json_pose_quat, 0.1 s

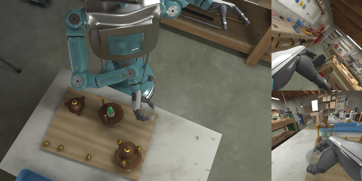R 560 49 107, 44 55 -71, 78 -62 0, 50, tips 15 9 125, 24 74 126, 6 74 126. L 382 423 499, 96 22 -15, 25 -94 23, 96, tips 15 12 123, 21 -106 124, 4 -106 125. Camera 1025 -99 1437, -41 7 -91, 16 99 0
{"right": {"position": [0.560, 0.049, 0.107], "rotation": [0.166, -0.832, -0.403, -0.343], "gripper": 0.050, "thumb": [0.015, 0.009, 0.125], "index": [0.024, 0.074, 0.126], "middle": [0.006, 0.074, 0.126]}, "left": {"position": [0.382, 0.423, 0.499], "rotation": [0.003, 0.739, 0.171, 0.652], "gripper": 0.096, "thumb": [0.015, 0.012, 0.123], "index": [0.021, -0.106, 0.124], "middle": [0.004, -0.106, 0.125]}}

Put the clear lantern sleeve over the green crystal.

{"right": {"gripper": 0.035, "thumb": [0.015, 0.014, 0.125], "index": [0.024, 0.072, 0.126], "middle": [0.006, 0.072, 0.125]}}
